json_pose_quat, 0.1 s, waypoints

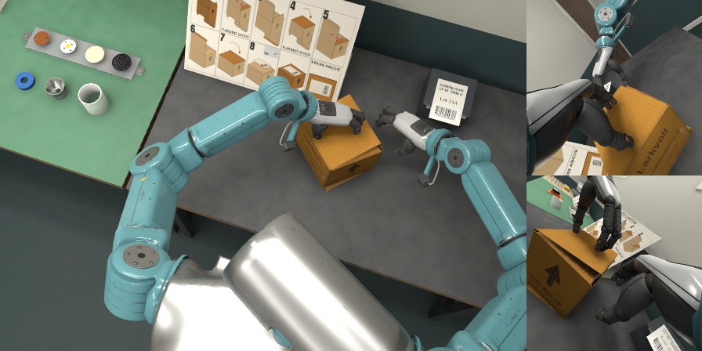R 569 -100 938, 7 28 -96, 60 75 27, 62, tips 15 8 124, 21 86 125, 4 85 125. L 524 22 974, 8 -16 -98, -44 88 -18, 70, tips 15 -4 125, 21 -89 125, 4 -89 125. Base. Camera 10 18 2102, 30 11 -95, 33 -94 0
{"right": {"position": [0.569, -0.100, 0.938], "rotation": [0.011, -0.322, -0.936, -0.146], "gripper": 0.062, "thumb": [0.015, 0.008, 0.124], "index": [0.021, 0.086, 0.125], "middle": [0.004, 0.085, 0.125]}, "left": {"position": [0.524, 0.022, 0.974], "rotation": [0.021, -0.228, 0.969, -0.088], "gripper": 0.070, "thumb": [0.015, -0.004, 0.125], "index": [0.021, -0.089, 0.125], "middle": [0.004, -0.089, 0.125]}, "base": [0.000, 0.000, 0.000]}

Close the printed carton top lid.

{"right": {"position": [0.569, -0.100, 0.937], "rotation": [0.009, -0.316, -0.938, -0.144], "thumb": [0.016, 0.009, 0.124], "index": [0.021, 0.085, 0.125], "middle": [0.004, 0.085, 0.126]}, "left": {"position": [0.524, 0.021, 0.971], "rotation": [0.021, -0.229, 0.969, -0.091], "thumb": [0.015, -0.005, 0.124], "middle": [0.004, -0.088, 0.125]}}
